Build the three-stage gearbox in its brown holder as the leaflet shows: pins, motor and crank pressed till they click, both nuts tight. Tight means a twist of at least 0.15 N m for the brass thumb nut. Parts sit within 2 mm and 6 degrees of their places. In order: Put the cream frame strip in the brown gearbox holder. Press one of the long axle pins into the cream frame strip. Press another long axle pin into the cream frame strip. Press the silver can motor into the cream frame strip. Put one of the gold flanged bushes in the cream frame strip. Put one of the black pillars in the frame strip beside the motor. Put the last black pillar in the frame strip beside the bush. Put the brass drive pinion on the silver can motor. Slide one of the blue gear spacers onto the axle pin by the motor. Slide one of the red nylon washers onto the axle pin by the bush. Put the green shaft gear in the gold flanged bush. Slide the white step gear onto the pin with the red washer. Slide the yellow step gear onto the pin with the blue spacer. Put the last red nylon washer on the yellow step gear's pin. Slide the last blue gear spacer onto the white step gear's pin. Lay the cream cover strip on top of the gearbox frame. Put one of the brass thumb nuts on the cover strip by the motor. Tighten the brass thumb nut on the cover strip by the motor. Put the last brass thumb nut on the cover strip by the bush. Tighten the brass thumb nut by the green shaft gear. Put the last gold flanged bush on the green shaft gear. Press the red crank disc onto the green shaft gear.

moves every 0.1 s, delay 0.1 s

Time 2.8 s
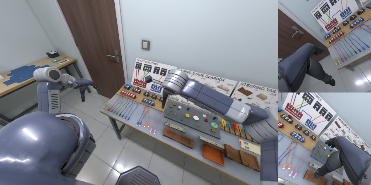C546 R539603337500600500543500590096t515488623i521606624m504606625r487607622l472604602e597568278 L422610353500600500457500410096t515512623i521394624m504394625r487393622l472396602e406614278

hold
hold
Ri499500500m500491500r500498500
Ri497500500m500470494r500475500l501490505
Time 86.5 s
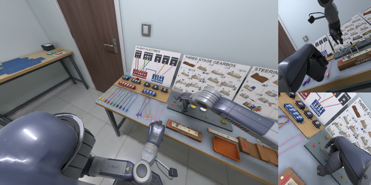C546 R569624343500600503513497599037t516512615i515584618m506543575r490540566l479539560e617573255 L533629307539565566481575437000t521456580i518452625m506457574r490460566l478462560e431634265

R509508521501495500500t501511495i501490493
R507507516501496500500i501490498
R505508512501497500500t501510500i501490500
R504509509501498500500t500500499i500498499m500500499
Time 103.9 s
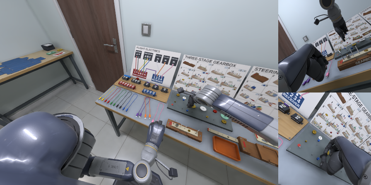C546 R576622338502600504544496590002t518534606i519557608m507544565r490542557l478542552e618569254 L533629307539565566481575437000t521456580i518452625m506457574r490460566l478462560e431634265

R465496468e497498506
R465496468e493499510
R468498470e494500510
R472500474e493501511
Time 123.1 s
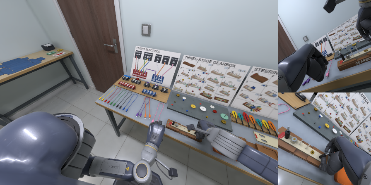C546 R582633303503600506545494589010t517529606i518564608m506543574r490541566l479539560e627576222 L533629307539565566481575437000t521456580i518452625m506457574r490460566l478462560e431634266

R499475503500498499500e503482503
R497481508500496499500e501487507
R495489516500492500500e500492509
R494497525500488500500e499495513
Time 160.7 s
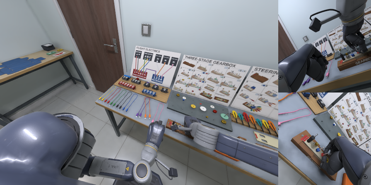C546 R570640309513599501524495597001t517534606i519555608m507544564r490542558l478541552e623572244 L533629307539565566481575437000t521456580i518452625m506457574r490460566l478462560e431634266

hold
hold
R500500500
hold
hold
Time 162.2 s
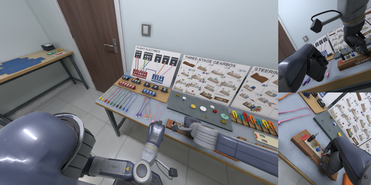C546 R570640309513599502524495597001t519534606i519555608m507544564r490542558l478541552e623572243 L533629307539565566481575437000t521456580i518452625m506457574r490460566l478462560e431634266

Rt499499500i500501500
Rt499498500i499502500
Rt500496500i500504500
Rt500496500i499507500m500499504r500500502l500499502
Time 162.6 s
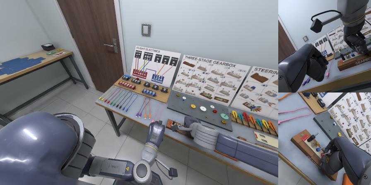C546 R570640309513599502524495597003t518533606i518557608m507544564r490542558l478541552e623572243 L533629307539565566481575437000t521456580i518452625m506457574r490460566l478462560e431634266

R500500499t500498500m500500506r500500504l500500503
Rm499500506r500499503l500499503
Rt500501500m499500506
Rr500500502l501498504
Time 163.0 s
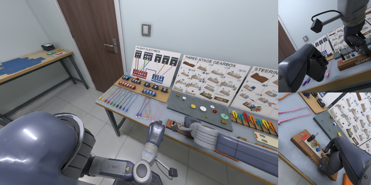C546 R570641309513599502524495597009t518530606i518563608m506544570r490541561l478541555e623572243 L533629307539565566481575437000t521456580i518452625m506457574r490460566l478462560e431634266

Rm500500502r500500502
Rm500500501
R499498499m500500501r500500502l500500502
R499491499r500500502
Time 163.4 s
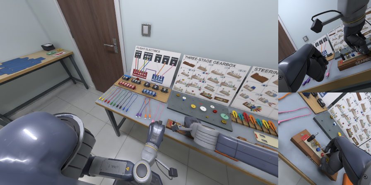C546 R570641309513599502524495597008t518531606i518563608m506543573r490541563l479539558e623572243 L533629307539565566481575437000t521456580i518452625m506457574r490460566l478462560e431634266

R499483500e502487500
R499474500r500499502e502480500
R499469499
R503472500
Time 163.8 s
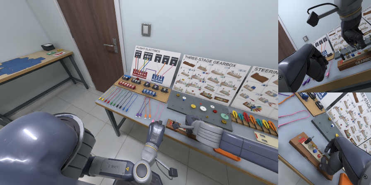C546 R570632309512599502524495597008t518531606i518563608m506543574r490541565l478539559e623565243 L533629307539565566481575437000t521456580i518452625m506457574r490460566l478462560e431634266

R507478501
R516487504500500501500
R526495508e506492479
R537499511500501502500
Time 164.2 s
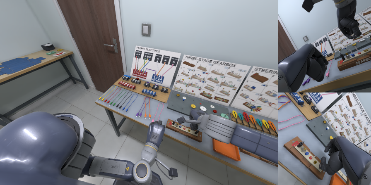C546 R575624311512599502525496597008t518531606i518563608m506543574r490540566l478539559e626560236 L533629307539565566481575437000t521456580i518452625m506457574r490460566l478462560e431634266

R544499512501501502500
R548500513501500502500
R550500514501500503500e502498479
R550499515501501503500e502497483
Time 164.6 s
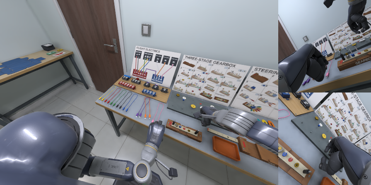C546 R595625317509600502525496597008t518531606i518563608m506543574r490540566l478539559e628560225 L533629307539565566481575437000t521456580i518452625m506457574r490460566l478462560e431634266

R550499515501501502500e501501490
R550500514501501502500e500503496
R551500514501501502500
R551499514501501502500
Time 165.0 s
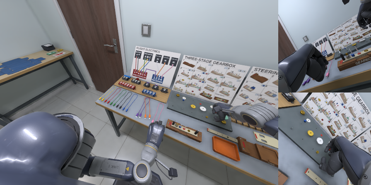C546 R617625324505600502527497596008t518531606i518563608m506543574r490540566l478539559e628560222 L533629307539565566481575437000t521456580i518452625m506457574r490460566l478462560e431634266

R549499514
R543500512501500501500
R536500511501500501500e499509513
R527503508e499506512
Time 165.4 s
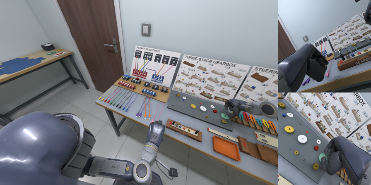C546 R637625330501600503528497596008t518531606i518563608m506543574r490540566l478539559e627565226 L533629307539565566481575437000t521456580i518452625m506457574r490460566l478462560e431634266

R517505505500500500500 Le500499499
R508504502
hold
hold
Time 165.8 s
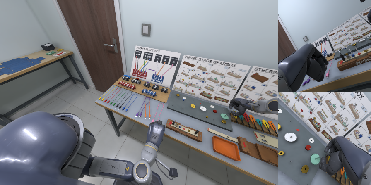C546 R644627332501600503528497596008t518531606i518563608m506543574r490540566l478539559e627567228 L533629307539565566481575437000t521456580i518452625m506457574r490460566l478462560e430634265

hold
R499505500i500499499
R498511500t500503499i501496498m500500499r500500499l500500499
R498512500t499501500i500499500m500500501r499500500l501500500
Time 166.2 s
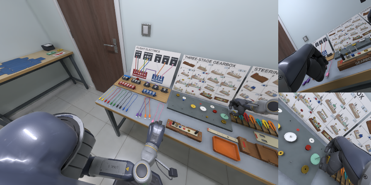C546 R644629332501600503528497596007t518531606i518563608m506543574r490540566l478539559e627568228 L533629307539565566481575437000t521456580i518452625m506457574r490460566l478462560e431634266

R499510499t500502499i501498499m500501500r500500499
R499507499t500503499i500497499m500500497r500500497l501501498
R499504499t500500501i499500500m500500501r500500501l500500501
Rt500499501i500501501m500500501r500500501l500500501
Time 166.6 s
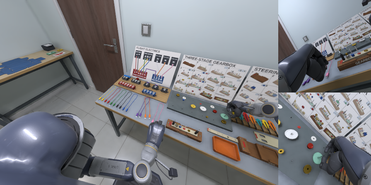C546 R644633332501600503528497596003t518534605i518560607m506543572r490540564l479539558e627570228 L533629307539565566481575437000t521456580i518452625m506457574r490460566l478462560e430634265

Ri500502501
hold
hold
Rt500505500i500495500
hold
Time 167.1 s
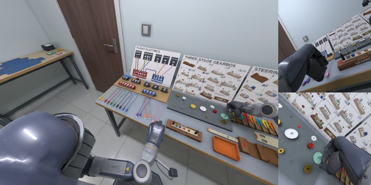C546 R644633332501600503528497596005t518533606i518561608m506543574r490540566l479539560e627571228 L533629307539565566481575437000t521456580i518452625m506457574r490460566l478462560e431634265

Ri500495500
Ri501495500
Ri501495500
Rt500497500i501495500
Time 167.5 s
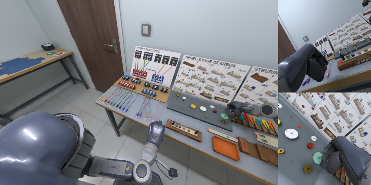C546 R644633332501600503528497596000t518537606i519555608m506543574r490540566l479539560e627571228 L533629307539565566481575437000t521456580i518452625m506457574r490460566l478462560e431634265

Rt500499499i500498499
Rt500503498i500497498m500500497r500500498l500500498
Rt500504500i500499500m500500501r500500501l500500499
Rt500504501m500500501r500500501l501500500
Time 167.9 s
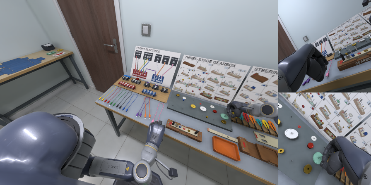C546 R644633332501600503528497596000t518537606i519552607m506544573r490540565l479539559e627570228 L533629307539565566481575437000t521456580i518452625m506457574r490460566l478462560e431634265

Rt500501500i500499500r500500501l500500501
Rt501502498i501496497m500500498r500500498l500500499
Rm500500497r500500497l500500497
R499497500t500504498i501495497m500500497r500500497
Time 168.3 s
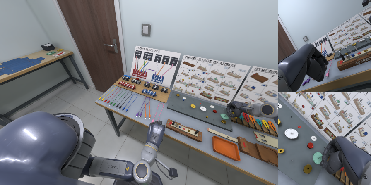C546 R644633332501600503528497596000t518538606i520552608m506543572r490540565l479539558e627570228 L533629307539565566481575437000t521456580i518452625m506457574r490460566l478462560e431634265

R499493500m500500497r500500497l501501497
R499490499m500500497r500500497
R499489499m500500497r500500497l501501498
R499486500m500500497r500500497l500500498
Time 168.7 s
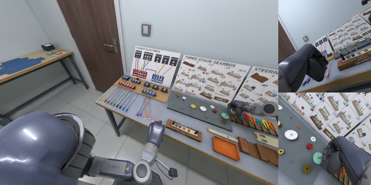C546 R644630332501600503528497596000t517538606i519552608m506544569r490540561l479540555e627569228 L533629307539565566481575437000t521456580i518452625m506457574r490460566l478462560e431634265

R499482500
R498478499m500500497r500501498l500501498
R497475499
R492477497
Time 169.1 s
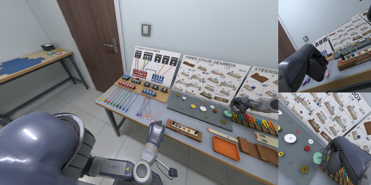C546 R644621332501600503528497596000t517538606i519552608m506544566r490541559l479541553e627565227 L533629307539565566481575437000t521456580i518452625m506457574r490460566l478462560e430634265

R485484494m500501499r499501499e501487495
R477490491e501486491 Le500500500
R468494489e500486489
R461496486 Le501504500
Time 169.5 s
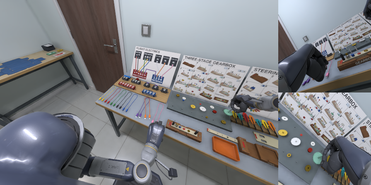C546 R634616328501600503528497596000t517538606i519552608m506544565r490541558l479541552e627559223 L533629307539565566481575437000t521456580i518452625m506457574r490460566l478462560e431634266

R458495485
R456495484
R455496483
R455495483
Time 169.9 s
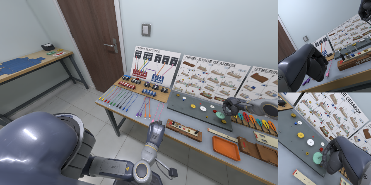C546 R616615322501600503528496596000t517538606i519552608m506545565r490541558l479541552e627554219 L533629307539565566481575437000t521456580i518452625m506457574r490460566l478462560e431634266

R455496484
R455496484
R455496484e500501505
R455496484e501509509
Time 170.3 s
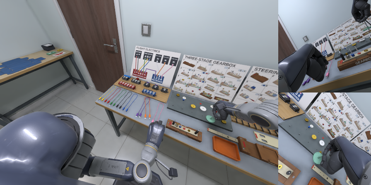C546 R597613314501600503528496596000t517538606i519552608m506545565r490541558l479541552e627552219 L533629307539565566481575437000t521456580i518452625m506457574r490460566l478462560e431634266

R455497484e500505513
R459498485
R465499487
R473504490
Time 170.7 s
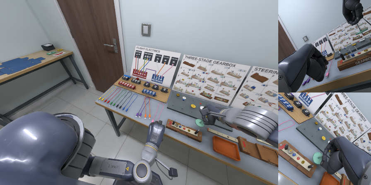C546 R580612308501600503528496596000t517538606i519552608m506545565r490541558l479541552e627553225 L533629307539565566481575437000t521456580i518452625m506457574r490460566l478462560e431634266

R482510493
R489515496
R495516498
R498512499
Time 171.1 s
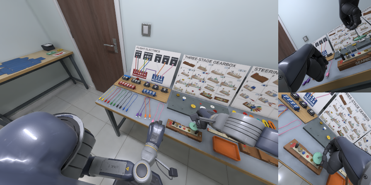C546 R575618306501600503528497596000t517538606i519552608m506545565r490541558l479541552e627557229 L533629307539565566481575437000t521456580i518452625m506457574r490460566l478462560e431634266

R500505499
hold
hold
hold
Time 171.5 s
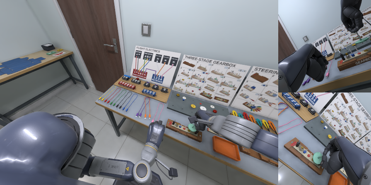C546 R575620306501600503528497596000t517538606i519552608m506545565r490541558l479541552e627558229 L533629307539565566481575437000t521456580i518452625m506457574r490460566l478462560e431634266

R499504500e499500503
R498509500e500503503
R498511500e501506502
R499510500e499507504
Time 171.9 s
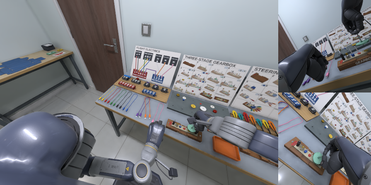C546 R574622307501600503528497596000t517538606i519552608m506545565r490541558l479541552e627559230 L533629307539565566481575437000t521456580i518452625m506457574r490460566l478462560e431634266

R499510500
R499509500
R499506499
R499503499
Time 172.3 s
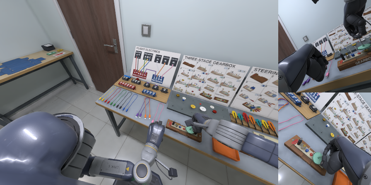C546 R575628307501600503528497596000t517538606i519552608m506545565r490541558l479541552e627563230 L533630307539565566481575437000t521456580i518452625m506457574r490460566l478462560e431634266

R499502499
R499501500
R499501500
hold
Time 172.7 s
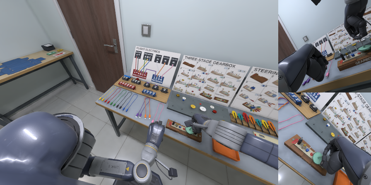C546 R574629307501600503528497596000t517538606i519552608m506545565r490541558l479541552e627563230 L533630307539565566481575437000t521456580i518452625m506457574r490460566l478462560e431634266

hold
hold
R499501499
R499503499
R499503499
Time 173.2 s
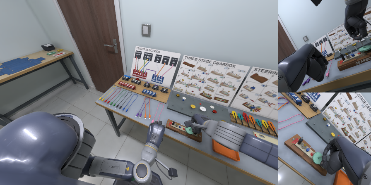C546 R574629307501600503528497596000t517538606i519552608m506545565r490541558l479541552e627564230 L533630307539565566481575437000t521456580i518452625m506457574r490460566l478462560e431634266

R499502500
R500501500
Rt502504498r500501499
hold
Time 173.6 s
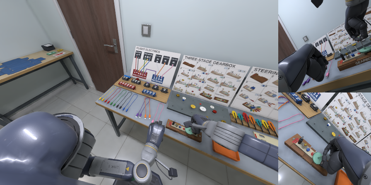C546 R574630307501600503528497596000t518538606i519552608m506545565r490542558l479541552e627565230 L533630307539565566481575437000t521456580i518452625m506457574r490460566l478462560e431634266

R499500499
hold
Rt500503499i500497499
Rt500501500i500499500
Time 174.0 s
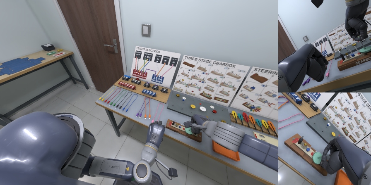C546 R574630307501600503528497596000t518538606i519552608m506545565r490542557l479541552e627565231 L533630307539565566481575437000t521456580i518452625m506457574r490460566l478462560e431634266

Rt500499500i500501500
Rt500497500i500503500
Rt500495500i500505500
Rt500493500i499509500m500500502r500499501l500500501
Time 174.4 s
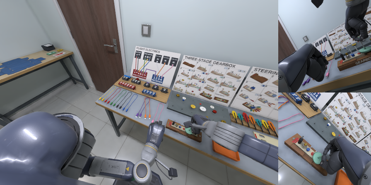C546 R574630307501600503528497596000t518535606i519554608m506545565r490542557l479541552e627565231 L533630307539565566481575437000t521456580i518452625m506457574r490460566l478462560e431634266

Rt500495501i499509500m500499505r500500502l500500503
Rt500498500m500499507r500498506l500499503
Rt499500500m500500506l500499503
Rm500500504r500500504
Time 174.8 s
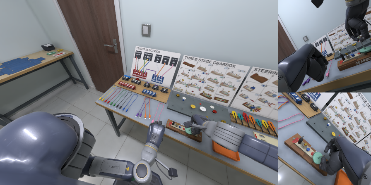C546 R574630307501600503528497596007t518531607i518563608m506544571r490540562l478540555e627565231 L533630307539565566481575437000t521456580i518452625m506457574r490460566l478462560e431634266

Rm500500503r500500502l500500502
Rr500500502
Rr500500502l500500502
Rr500500502
R499496499
R500490500
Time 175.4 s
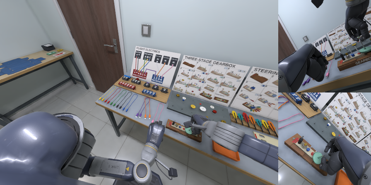C546 R574630307501600503528497596007t517531607i518563608m506543574r490540566l478540558e627564230 L533630307539565566481575437000t521456580i518452625m506457574r490460566l478462560e431634266

R502486502l501499501
R506488507500498500500e501488496
R512493512500495500500e501489493
R519498519500492500500e501493492
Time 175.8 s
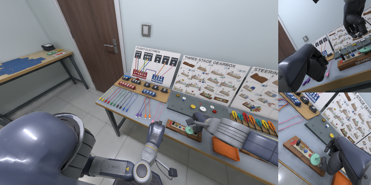C546 R577625309501600503526497597007t517531607i518563608m506543574r490540566l479539559e627559229 L533629307539565566481575437000t521456580i518452625m506457574r490460566l478462560e431634266

R525501524500491500500e501496494
R530503530500489500500e501497498
R534504534500487500500e500498503
R535504536501486500500e499502508
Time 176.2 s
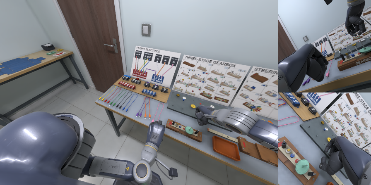C546 R588626321500600502511498599007t517531607i518563608m506543574r490540566l479539559e627558229 L533629307539565566481575437000t521456580i518452625m506457574r490460566l478462560e431634266

R535503536501486500500
R535502535501487500500
R532503532501488500500
R527503526501489499500
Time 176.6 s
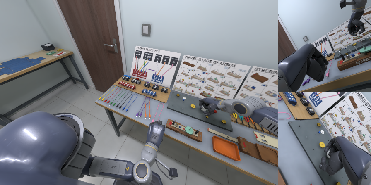C546 R604627337499600503491497600007t517531607i518563608m506543574r490540566l479539559e626565235 L533629307539565566481575437000t521456580i518452625m506457574r490460566l478462560e431634266

R521504521501491499500
R516506516500493499500
R511509511500495499500e494511515
R506513506501497499500e496509509
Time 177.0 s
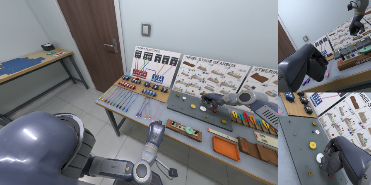C546 R613630345499600503479497598007t517531607i518563608m506543574r490540566l479539559e623572242 L533629307539565566481575437000t521456580i518452625m506457574r490460566l478462560e431634266

R503512503
R501507500500500500500
hold
hold
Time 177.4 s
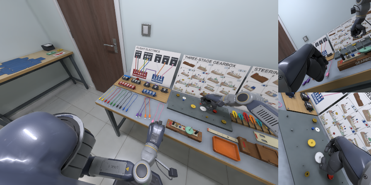C546 R614635347499600503477497597007t517531607i518563608m506543574r490540566l479539559e622574243 L533629307539565566481575437000t521456580i518452625m506457574r490460566l478462560e430634266

R499505500
R499511500
R499512499
R499510499
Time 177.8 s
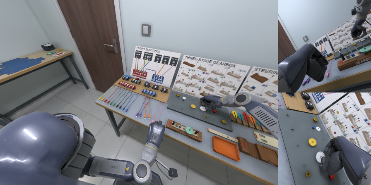C546 R614638347499600503477497597007t517531607i518563608m506543574r490540566l479539559e622577244 L533629307539565566481575437000t521456580i518452625m506457574r490460566l478462560e431634266

R499507499
R499504500
R499502500
hold
